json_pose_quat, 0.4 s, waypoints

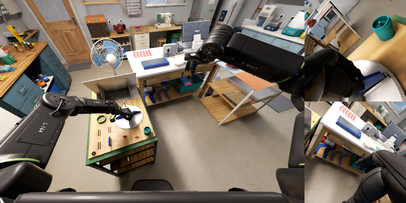R 563 -183 467, 0 0 -100, 100 0 0, 81, tips 13 -10 103, 18 89 104, 3 89 105, -11 90 102, -24 88 86. L 548 178 78, 0 0 -100, -32 95 -1, 1, tips 13 -31 105, 20 -44 105, 5 -45 105, -9 -36 47, -18 -35 43. Base. Head 0 49. Camera 134 0 756, 66 0 -75, 0 -100 0
{"right": {"position": [0.563, -0.183, 0.467], "rotation": [0.001, -0.707, -0.707, 0.001], "gripper": 0.081, "thumb": [0.013, -0.010, 0.103], "index": [0.018, 0.089, 0.104], "middle": [0.003, 0.089, 0.105], "ring": [-0.011, 0.090, 0.102], "little": [-0.024, 0.088, 0.086]}, "left": {"position": [0.548, 0.178, 0.078], "rotation": [0.002, -0.164, 0.986, -0.003], "gripper": 0.001, "thumb": [0.013, -0.031, 0.105], "index": [0.020, -0.044, 0.105], "middle": [0.005, -0.045, 0.105], "ring": [-0.009, -0.036, 0.047], "little": [-0.018, -0.035, 0.043]}, "base": [0.000, 0.000, 0.000], "head": [-0.002, 0.848]}

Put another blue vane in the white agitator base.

{"right": {"rotation": [0.000, -0.707, -0.707, 0.001]}, "left": {"position": [0.548, 0.177, 0.074], "rotation": [-0.005, -0.200, 0.980, 0.009], "gripper": 0.000, "thumb": [0.017, -0.049, 0.098], "index": [0.017, -0.032, 0.100], "middle": [0.004, -0.038, 0.101], "ring": [-0.009, -0.035, 0.047], "little": [-0.018, -0.034, 0.044]}, "head": [0.000, 0.848]}
